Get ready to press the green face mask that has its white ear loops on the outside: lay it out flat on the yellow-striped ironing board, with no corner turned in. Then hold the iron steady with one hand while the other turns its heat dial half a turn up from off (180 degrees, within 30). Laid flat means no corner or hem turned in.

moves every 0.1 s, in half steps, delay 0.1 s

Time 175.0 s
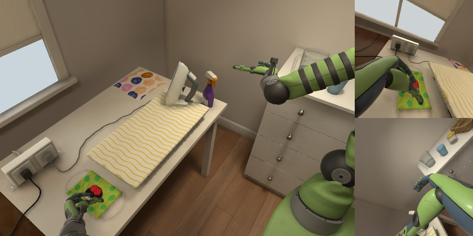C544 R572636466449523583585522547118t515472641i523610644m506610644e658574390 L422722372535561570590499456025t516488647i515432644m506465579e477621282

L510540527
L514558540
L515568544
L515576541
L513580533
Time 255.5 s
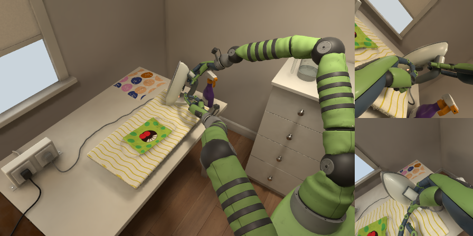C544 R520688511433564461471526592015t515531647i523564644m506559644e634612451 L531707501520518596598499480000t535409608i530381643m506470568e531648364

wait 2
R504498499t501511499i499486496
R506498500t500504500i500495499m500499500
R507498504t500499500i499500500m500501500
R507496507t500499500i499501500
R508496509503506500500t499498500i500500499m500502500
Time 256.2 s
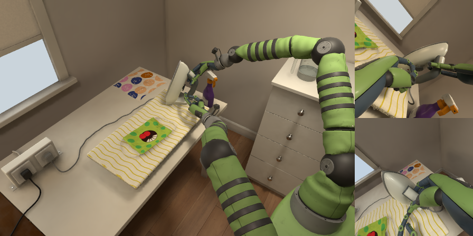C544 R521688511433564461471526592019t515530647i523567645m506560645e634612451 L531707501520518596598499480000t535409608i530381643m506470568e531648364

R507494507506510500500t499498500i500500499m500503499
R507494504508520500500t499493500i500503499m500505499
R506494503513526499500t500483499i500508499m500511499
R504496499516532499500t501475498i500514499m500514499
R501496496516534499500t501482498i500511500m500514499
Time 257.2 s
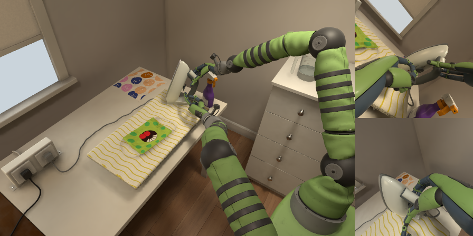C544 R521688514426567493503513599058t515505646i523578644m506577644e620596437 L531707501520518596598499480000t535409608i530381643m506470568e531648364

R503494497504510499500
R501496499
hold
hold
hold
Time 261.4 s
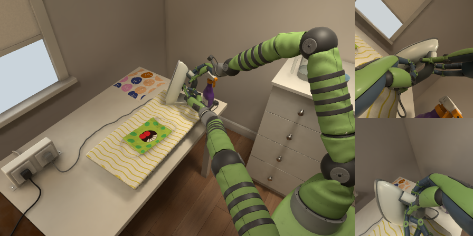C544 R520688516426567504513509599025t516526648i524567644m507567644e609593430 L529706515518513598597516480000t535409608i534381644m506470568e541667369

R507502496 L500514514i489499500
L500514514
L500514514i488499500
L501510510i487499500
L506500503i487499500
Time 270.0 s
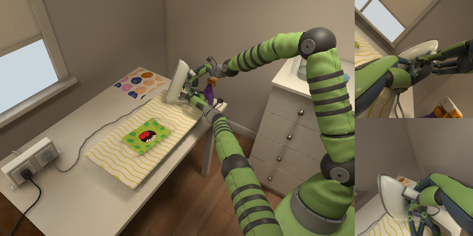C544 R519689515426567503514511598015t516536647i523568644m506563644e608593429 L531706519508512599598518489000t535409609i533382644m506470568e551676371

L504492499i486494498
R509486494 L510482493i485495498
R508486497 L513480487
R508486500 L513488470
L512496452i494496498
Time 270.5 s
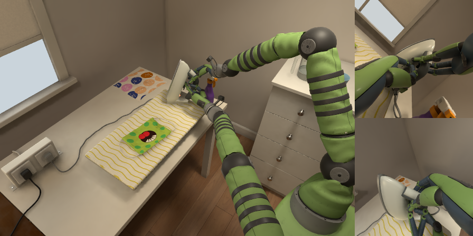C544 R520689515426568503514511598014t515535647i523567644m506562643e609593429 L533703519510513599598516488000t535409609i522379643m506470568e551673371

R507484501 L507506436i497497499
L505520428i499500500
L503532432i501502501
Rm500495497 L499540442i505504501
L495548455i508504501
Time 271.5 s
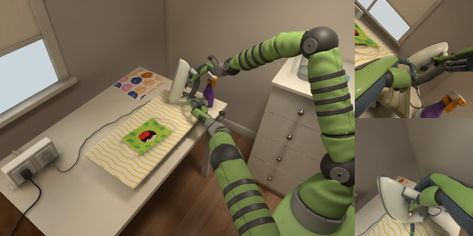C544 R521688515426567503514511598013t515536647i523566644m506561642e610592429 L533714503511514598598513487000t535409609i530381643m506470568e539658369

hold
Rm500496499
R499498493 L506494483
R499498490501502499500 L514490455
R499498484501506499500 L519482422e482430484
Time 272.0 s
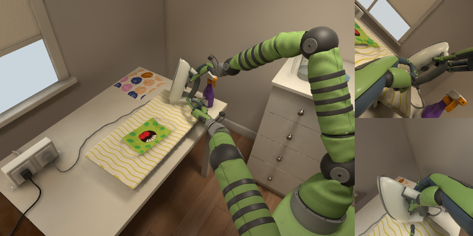C544 R521688515426568503514511598013t515536647i523566644m506561642e609592429 L534714501511514598598514487000t535409609i530381643m506470568e538656368

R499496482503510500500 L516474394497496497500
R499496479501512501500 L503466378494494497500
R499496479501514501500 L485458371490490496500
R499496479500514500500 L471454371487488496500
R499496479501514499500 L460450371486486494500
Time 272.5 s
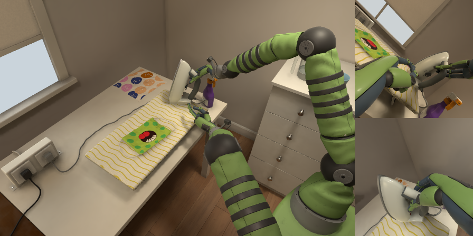C544 R521688513427567509522511597013t515536647i523566644m506561642e604590424 L534709481507517598599512491000t535409609i530381643m506470568e533641363

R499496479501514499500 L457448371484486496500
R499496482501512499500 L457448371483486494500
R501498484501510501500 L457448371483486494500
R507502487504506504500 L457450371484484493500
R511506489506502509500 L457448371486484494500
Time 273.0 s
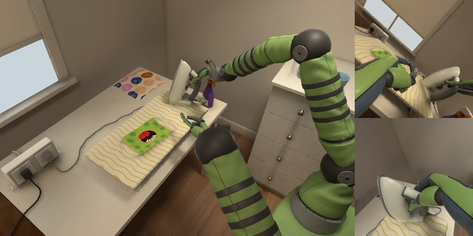C544 R521688510428567515530511595013t515536647i523566644m506561642e597589416 L525700456499527596600507499000t535409609i530381643m506470568e525619350

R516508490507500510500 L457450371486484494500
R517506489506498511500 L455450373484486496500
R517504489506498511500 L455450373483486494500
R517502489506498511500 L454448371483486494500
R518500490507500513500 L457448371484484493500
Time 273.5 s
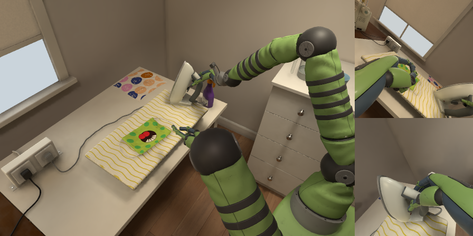C544 R523689509423562518530510595013t516536647i524566644m506560642e602589420 L516691430490537592600504509000t535409609i530381643m506470568e520602332

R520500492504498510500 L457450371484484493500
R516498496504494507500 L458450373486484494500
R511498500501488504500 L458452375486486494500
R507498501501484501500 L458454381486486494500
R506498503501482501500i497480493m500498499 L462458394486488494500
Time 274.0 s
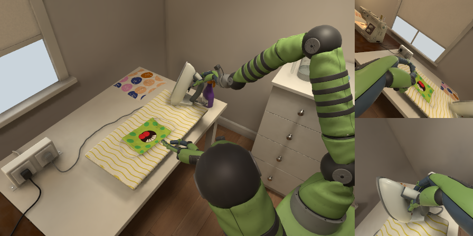C544 R525689508419557516526510596012t516536647i524566644m506560642e608589424 L507682405483547587598501519000t535409609i530381643m506470568e521586309

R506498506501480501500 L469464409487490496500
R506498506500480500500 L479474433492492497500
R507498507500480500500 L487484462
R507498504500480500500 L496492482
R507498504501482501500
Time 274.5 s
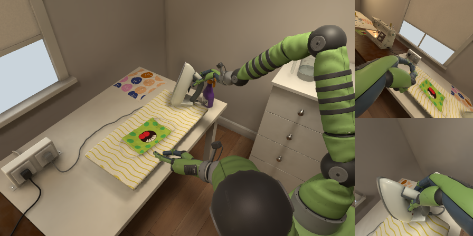C544 R525689509418557505513510599012t516536647i523566644m506560642e615592430 L502677390479553582597500525000t535409609i530381643m506470568e525579290

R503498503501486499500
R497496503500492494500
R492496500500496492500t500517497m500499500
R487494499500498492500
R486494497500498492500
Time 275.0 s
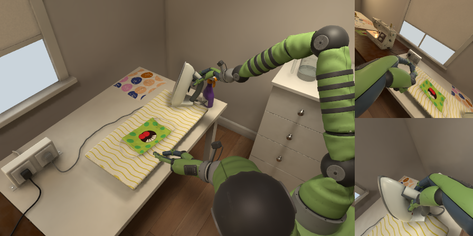C544 R525689510419559499506510599011t515537647i522566644m506560642e620593433 L502676390479553582597500525000t535409609i530381643m506470568e525578290

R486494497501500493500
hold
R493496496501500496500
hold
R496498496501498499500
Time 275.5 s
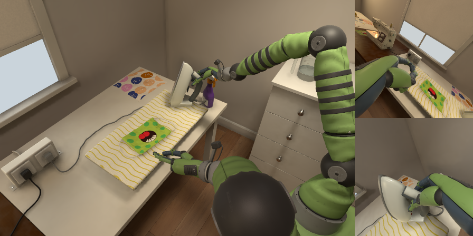C544 R523689510422562499507510599011t515537647i522566643m506560642e616593431 L502677390479553582597500525000t535409609i530381643m506470568e525578290

hold
hold
Rt501512498i499485495
Rt500504500i500495499m500499500
Rt500499500i500500501m500501500
Rt500499500i500501500m500502500
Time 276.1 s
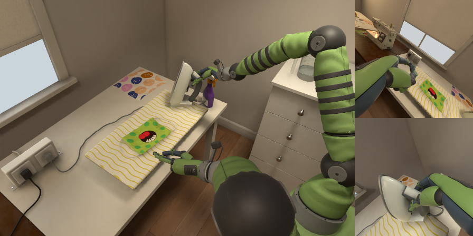C544 R523689510422563499506510599012t515536647i522568644m506560643e616593431 L501677390479553582597500525000t535409609i530381643m506470568e525578290

Rt500498500i500501500m500503500
Rt500498500i500502499m500503500
Rt500491501i500505500m500506500
R500496497t501476500i501513500m500511501
Rt501473498i501520500m500515501
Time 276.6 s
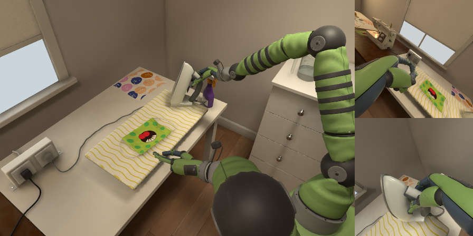C544 R523689510422563499506510599024t514529648i522570643m506566643e616593431 L501676390479553582597500525000t535409609i530381643m506470568e525578290

Rt500475497i501526499m500517501
Rt500481496i501529498m500518500
Rt500483497i501519499m500518500
Rt500485499i500505501
Ri500496502m500505500
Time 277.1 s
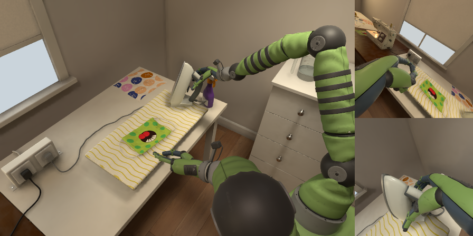C544 R523689510422563499506509599093t515493644i523607642m507594644e616593431 L501677390479553582597500525000t535409609i530381643m506470568e525578290

Rt500496501i500493501m500499500
Ri500494500
Ri500495500
Rt500500499i500496500
Ri500497500
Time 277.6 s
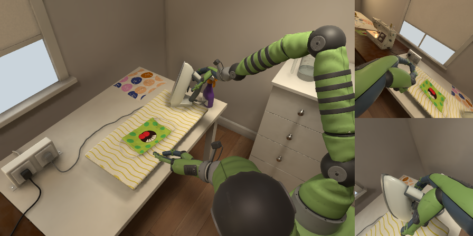C544 R523689510422563499506510599094t515487645i523597644m507595644e616593431 L502677390479553582597500525000t535409609i530381643m506470568e525578290

Ri500498500
hold
R507494504
R517488517t500501500
R537474526t500501500
R556456523
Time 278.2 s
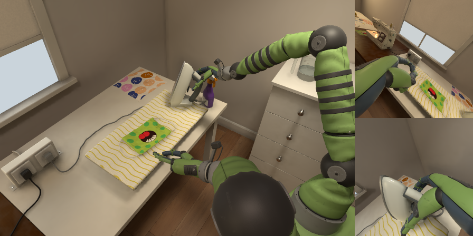C544 R524688511422563499506510599093t515487645i523595644m507595644e617593432 L501677390479553582597500525000t535409609i530381643m506470568e525578290

R576442512
R592436493t500499500
R602442472
R605450452
R604460437
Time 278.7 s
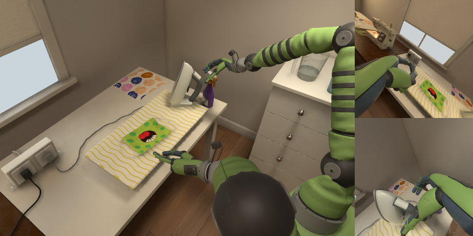C544 R543677511422563499506509599094t515486645i523595644m507595644e637587427 L502676390479553582597500525000t535409609i530381643m506470568e525578290

R602464430
R601466428
R596468430
R588472435
R575478442
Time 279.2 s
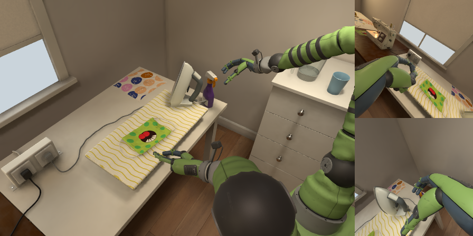C544 R561671499422562499506509599094t515486645i523595644m507595644e649580413 L502676390479553582597500525000t535409609i530381643m506470568e525578290

R555486456
R531492472
R514496486
hold
hold
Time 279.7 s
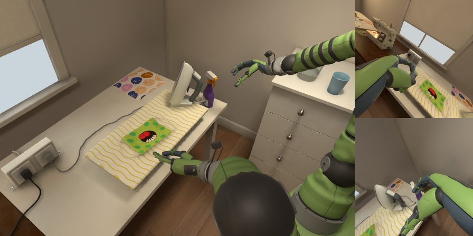C544 R569669493422563499506509599094t515486645i523595644m507595644e649576402 L501677390479553582597500525000t535409609i530381643m506470568e525578290

hold
hold
hold
hold
hold
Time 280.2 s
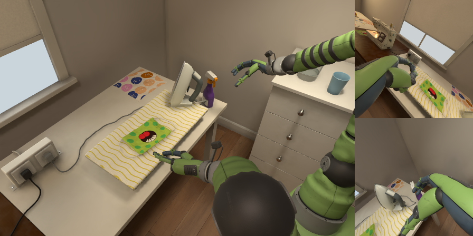C544 R570669493422563499506510599094t515486645i523595644m507595644e649575402 L502677390479553582597500525000t535409609i530381643m506470568e525578290

hold
hold
hold
hold
hold
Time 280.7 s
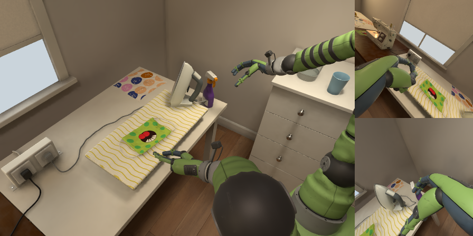C544 R570669493422563499506510599094t515486645i523595644m507595644e649575402 L502677390479553582597500525000t535409609i530381643m506470568e525578290

done
